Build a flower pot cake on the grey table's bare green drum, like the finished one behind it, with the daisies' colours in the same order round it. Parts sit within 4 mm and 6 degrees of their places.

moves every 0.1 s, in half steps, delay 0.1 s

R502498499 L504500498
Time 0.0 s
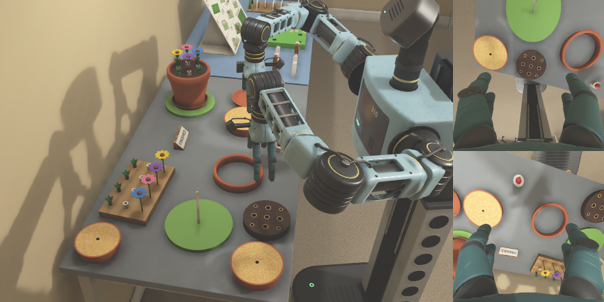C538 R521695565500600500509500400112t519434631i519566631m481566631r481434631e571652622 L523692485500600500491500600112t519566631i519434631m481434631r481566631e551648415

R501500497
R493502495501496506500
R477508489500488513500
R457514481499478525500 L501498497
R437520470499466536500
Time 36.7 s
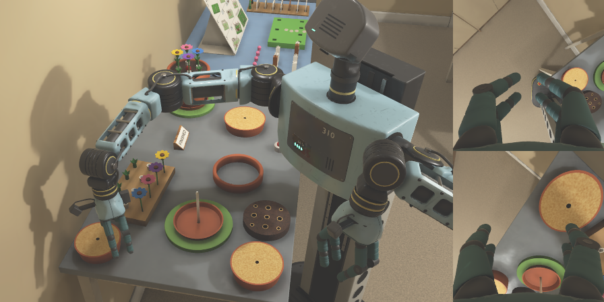C538 R429728453505599489458512590112t519434631i519566631m481566631r481434631e459667528 L553675388480596483437500577024t519520631i519480631m481480631r481520631e631655379

R458520533509508505500
R458520532509508505500
R459520531509506505500
R461520530509506505500
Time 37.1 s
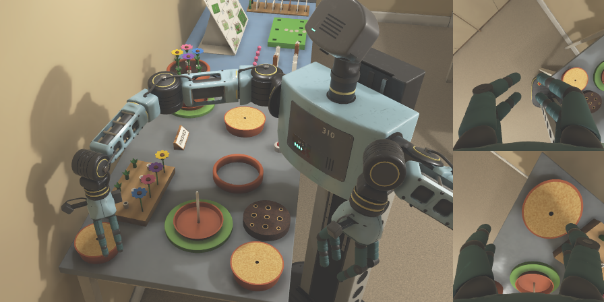C538 R422731458503600493462507592112t519434631i519566631m481566631r481434631e459668527 L553675388480596483437500577024t519520631i519480631m481480631r481520631e631655379

R465518528
R468516526506504504500
R473516522
R478514519504502503500
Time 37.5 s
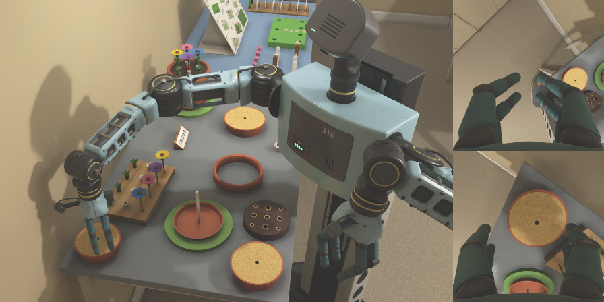C538 R415735463501600498465502594112t519434631i519566631m481566631r481434631e460669525 L553675388480596483437500577024t519520631i519480631m481480631r481520631e631655379

R486510513503502501500
hold
hold
hold
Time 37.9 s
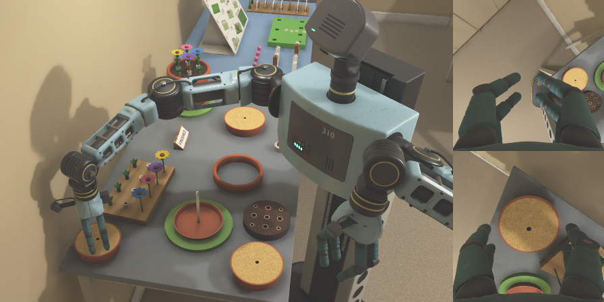C538 R412737465500600500466500594112t519434631i519566631m481566631r481434631e460670524 L553675388480596483437500577024t519520631i519480631m481480631r481520631e631655379

hold
Rt500499499i500502499m500502499r500498499
Rt500491496i500510496m500509496r500491496
Rt500481489i500520489m500519489r500481489
Rt500476484i500525484m500525484r500476484
Rt500480486i500521485m500521485r500479485
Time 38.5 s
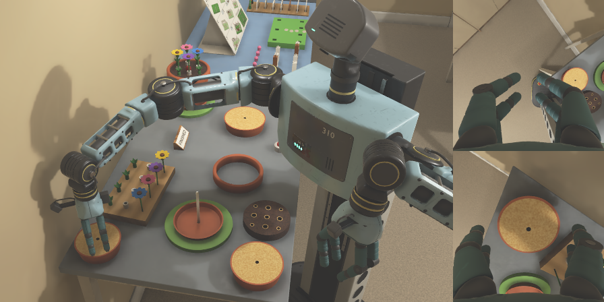C538 R412737465500600500466500594112t519421625i519578625m481577626r481423625e460670524 L553675388480596483437500577024t519520631i519480631m481480631r481520631e631655379

hold
hold
Ri500502498
hold
R501510502t500513508i500487508m500487508r500513508
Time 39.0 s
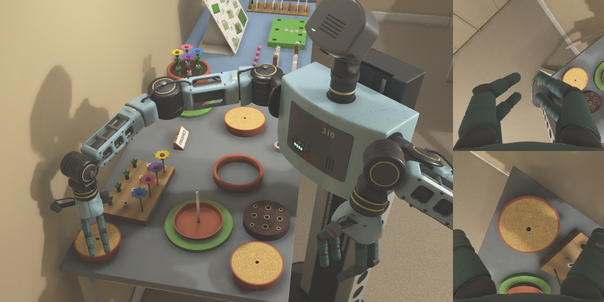C538 R412737465500600500466500594112t519405613i519594613m481594613r481407614e460670524 L553675388480596483437500577024t519520631i519480631m481480631r481520631e631655379

R499528503
R499542503i500488507m500488507r500507505
R501548502t500504502i500495502m500495502r500505503
R501544502t500502502i500497502m500497502r500505503
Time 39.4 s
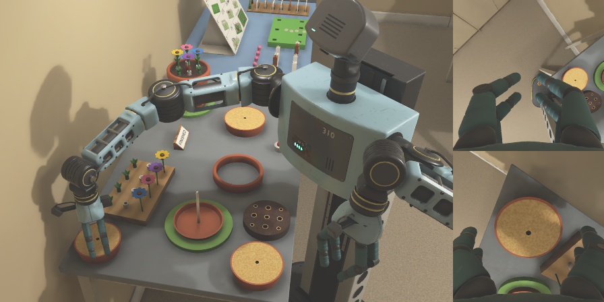C538 R412742465500600500466500594112t519418621i519582621m481582621r481417620e460671523 L553675388480596483437500577024t519520631i519480631m481480631r481520631e631655379

R501536502t500506504i500492505m500492505r500511506
R501524502t500501500i500500501m500500501r500501500
Rm500501499
Ri500503498
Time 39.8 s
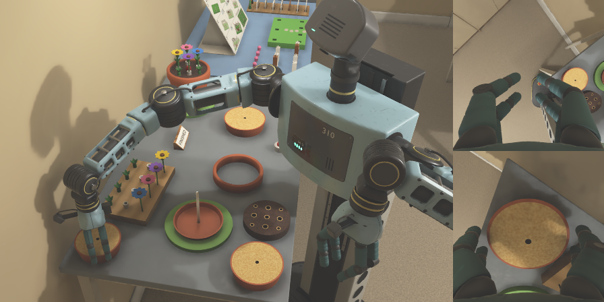C538 R412748465500600500466500594112t519422623i519578624m481578624r481423624e461674522 L553675388480596483437500577024t519520631i519480631m481480631r481520631e631655379

Rr500498499
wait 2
R504502503t500511508i500488508m500489508r500511508
Rr500512508
R503502501t500510507i500488508m500489507r500513508
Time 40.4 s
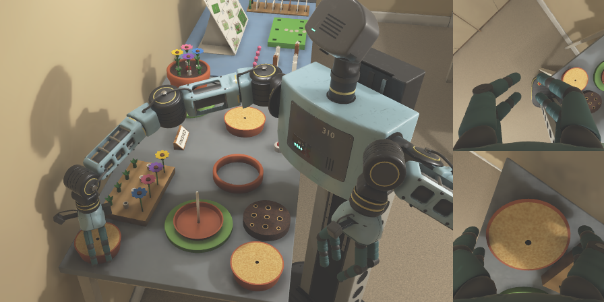C538 R412748465500600500466500594112t519422623i519579623m481579623r481421623e461675521 L553675388480596483437500577024t519520631i519480631m481480631r481520631e631655379

Rt500512504i500488504m500487504r500513504
R501500502t500503500i500496501m500496501r500504501
Rt500502500i500496501m500496501r500503501
Ri500496502
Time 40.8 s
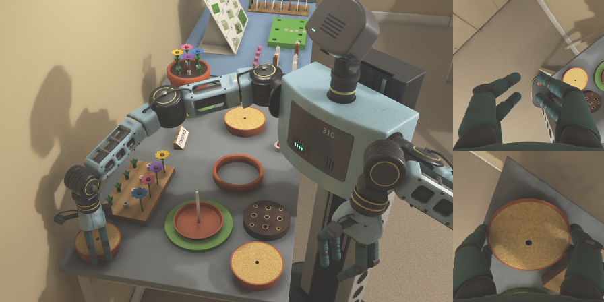C538 R412748465500600500466500594112t519432629i519570629m481569629r481431629e461675521 L553675388480596483437500577024t519520631i519480631m481480631r481520631e631655379

R503500501
R509500500
R520500499
R540500496
R558500492
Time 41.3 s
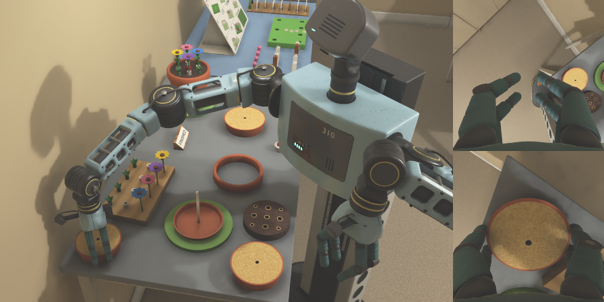C538 R412748465500600500466500594112t519431629i519569629m481569629r481431629e461675522 L553675388480596483437500577024t519520631i519480631m481480631r481520631e631655379

R571500490e494488529
R576500488
R577498489
R577500489m500498501
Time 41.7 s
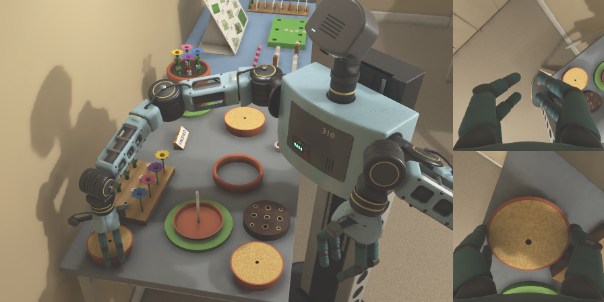C538 R422749463499600500466500594112t519431629i519569629m481568629r481432629e460673527 L553675388480597483437500577024t519520631i519480631m481480631r481520631e631655379

R577500489r500501500
R576500488
R576500488
R574500489t500502501
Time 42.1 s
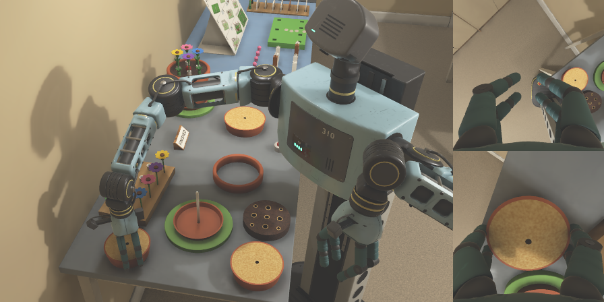C538 R435749461499600500466500594112t519431629i519569629m481568629r481432629e460672531 L553675388480597483437500577024t519520631i519480631m481480631r481520631e630655379

R560500491
R544498494r500502501
hold
hold
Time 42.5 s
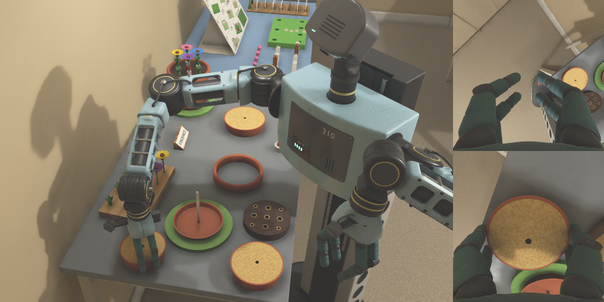C538 R445749459500600500466500594112t519431629i519569630m481568629r481432629e460672531 L553675388480596483437500577024t519520631i519480631m481480631r481520631e630655379

hold
R503500501
Ri500497501
hold
hold
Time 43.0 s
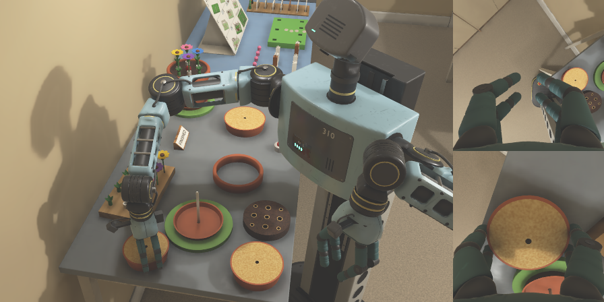C538 R447749459500600500466500594112t519432629i519569630m481568629r481433630e460672531 L553675388480596483437500577024t519520631i519480631m481480631r481520631e630655379

hold
hold
R500500500
Rr500502501
hold
R501500502
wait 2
R501498502t500501500i500499500m500500501r500501500 Lt500504500i500496500m500496500r500504500
R501494502t500499500i500501500m500501500r500499500
R501478502t500498500i500502499m500502500r500498500
R501460502t500495498i500504497m500504498r500495498
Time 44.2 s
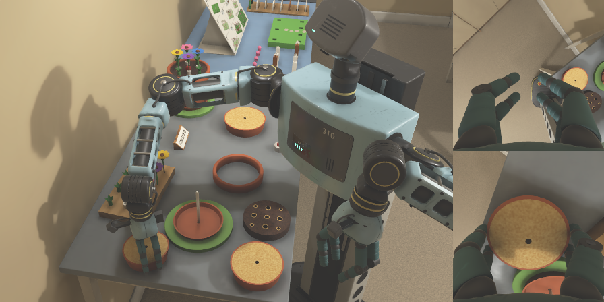C538 R446748459500600500466500594112t519432629i519568629m481568630r481433630e460672531 L553675388480596483437500577029t519523631i519478631m481478631r481522631e630655379

R501440502t500490494i500510493m500510494r500490494
R501428502t500488492i500513492m500513492r500487492
R501442502t500492494i500508495m500510493r500490493
Rm500505496
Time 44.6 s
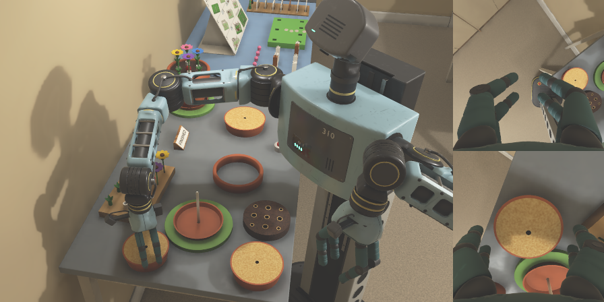C538 R446740459500600500466500594112t519422624i519577624m481576625r481425626e459669533 L553675388480596483437500577031t519524631i519476631m481476631r481524631e630655379

Rr500498498
Rt500500501
hold
hold
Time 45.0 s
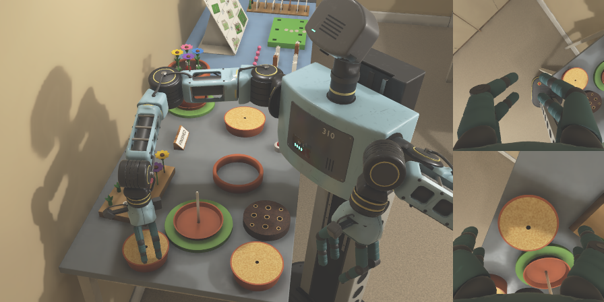C538 R446736459500600500466500594112t519419621i519580622m481581622r481420622e459667533 L553675388480596483437500577031t519524631i519476631m481476631r481524631e630655379

R496496506493496499500t500510507i500488508m500488508r500511508 L474514519503500501500
R490492511487490495500t500509506 L443528539508498503500
R485492516483486493500t500513507i500488507m500488507r500512507 L416546556511498504500
R484494517480484492500t500516504i500487504m500488504r500514504 L401556566516498506500
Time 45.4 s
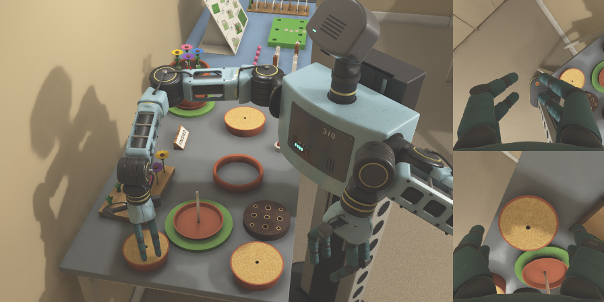C538 R446735459501600496463504593112t519427628i519571628m481572628r481427628e459667535 L548678391479597486436498577031t519524631i519476631m481476631r481524631e627654378

R485494516480484492500t500514503i500488502m500489503r500514503 L393564569519498507500e407490478
R486494513480484492500t500511501i500488501m500490501 L392566570522498509500e409496482
R488496512482484491500t500512500i500487500m500486501r500513500 L392568570523496511500
R490498511481484489500t500512500i500488500m500487500r500512500 L394568571524496513500
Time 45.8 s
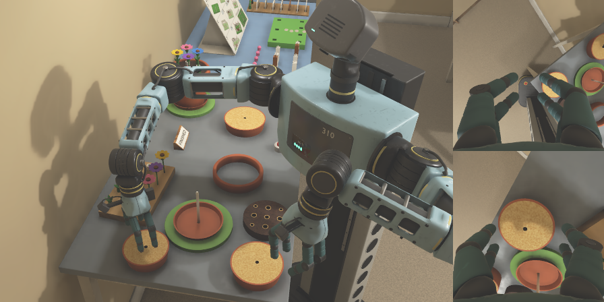C538 R443735461507599485455516588098t519443631i519558631m481560631r481441631e460668542 L530688403477597495435488575031t519524631i519476631m481476631r481524631e612652374

R490498511481484489500t500512500i500488500m500488500r500511500 L394568571524496513500
R490498511481484489500t500512500i500488500m500488500r500512500 L392568570527496514500
R490496511481484489500t500512500i500488500m500488500r500512500 L392568570527496514500
R490498511483482488500t500512500i500488500m500488500r500511500 L392568570527496514500e411534509
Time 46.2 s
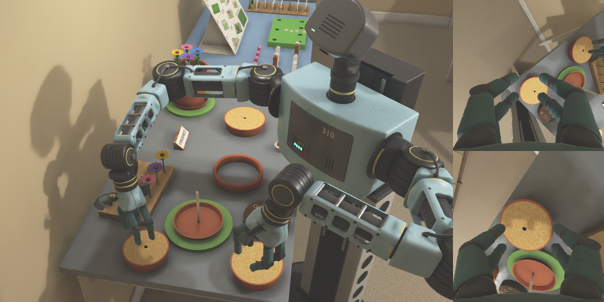C538 R441734463515596476448528581069t519458631i519544631m481545631r481455631e461669546 L512699414471595508435474571031t519524631i519476631m481476631r481524631e596655373

R490496511483482488500t500512500i500488500m500488500r500512500 L393568569528496516500e416540514
R490498511483484488500t500512500i500488500m500488500r500512500 L393568569528496516500e413540522
R490498511483484488500t500505500i500489500m500488500r500512500 L393570569525496515500e415548526
R490498511485484487500t500505500i500495500m500495500r500505500 L393570569525496515500
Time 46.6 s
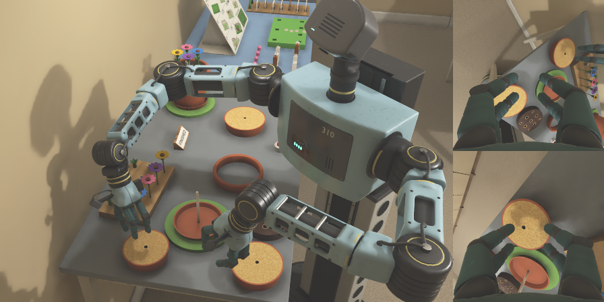C538 R440734465524592469443539572041t519473631i519530631m481532631r481469631e461671549 L494711426465591522435459565031t519524631i519476631m481476631r481524631e582660376

R489496510484484485500i500495500m500495500r500506500 L393568567523496516500
R487498511484484485500t500503499i500496499m500497499r500504499 L393568567523496516500
R487498511484484485500t500504499i500494499m500494499r500506499 L393568567520496515500
R488498512484484485500t499500500i500499500m500498500r500501500 L395568568517496512500
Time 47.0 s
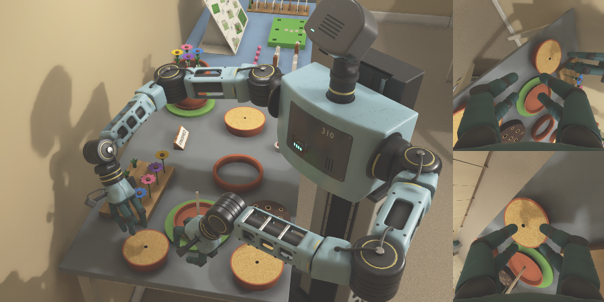C538 R437734466535586464440550563032t519476631i519524631m481526631r481475631e462673549 L476722438459585533437447557031t519524631i519476631m481476631r481524631e567669382

R488500512486484485500t500499500 L405564561514496511500
R486504513487484486500 L421558552511498508500
R491504509491488491500t500499500 L449540533508498507500
hold
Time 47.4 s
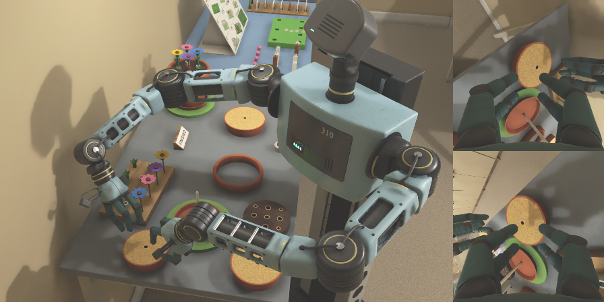C538 R435734468544581460440559554031t518476631i519523631m481524631r481476631e461675547 L461732447455580539439441552031t519524631i519476631m481476631r481524631e555678393

hold
hold
R503498501500500500500
hold
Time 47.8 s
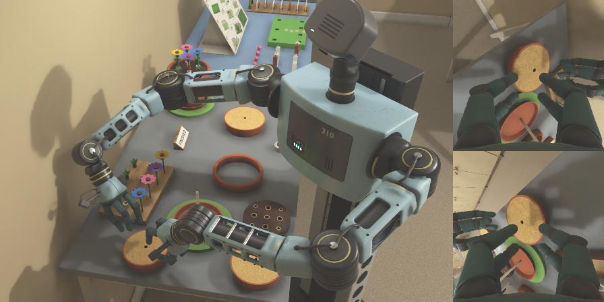C538 R435734469547579460439561551032t518476631i519523631m481524631r481476631e461676545 L458734450453579540440438551031t519524631i519476631m481476631r481524631e553681396

hold
hold
hold
R506496499 L505498496
hold
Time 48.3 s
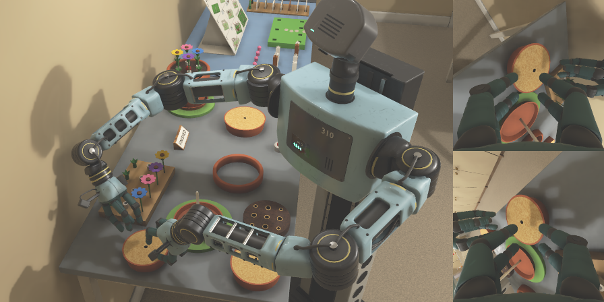C538 R435734469547579460440562551032t518476631i519523631m481524631r481476631e461676545 L458734450453579540440438551031t519524631i519476631m481476631r481524631e553681396

hold
hold
hold
R501518497 L499518498
R500536496 L496538497
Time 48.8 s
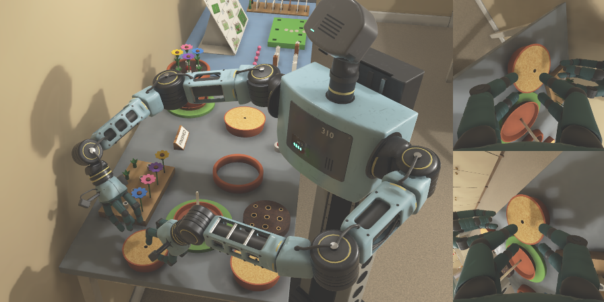C538 R435734469547579460440562551032t518476631i519524631m481524631r481476631e461676545 L458734449453579540440438551031t519524631i519476631m481476631r481524631e553681396

R502552495 L496552500
R504554494 L496554502
R507546497 L499546503
R509536496 L500536504498500501500
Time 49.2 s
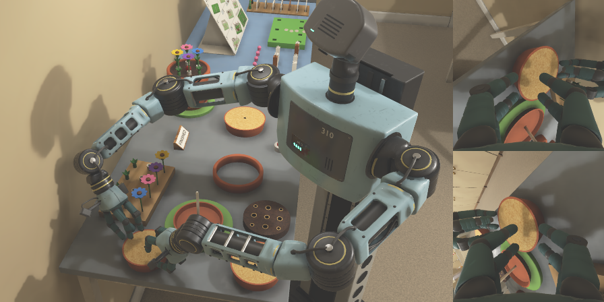C538 R435743468547579460440562551032t518476631i519524631m481524631r481476631e461679543 L457743449453579540440439551031t519524631i519476631m481476631r481524631e553684398

R511522495 L498522505
R513512494 L495510507
R512504492 L493504508
R514498491 L493498508
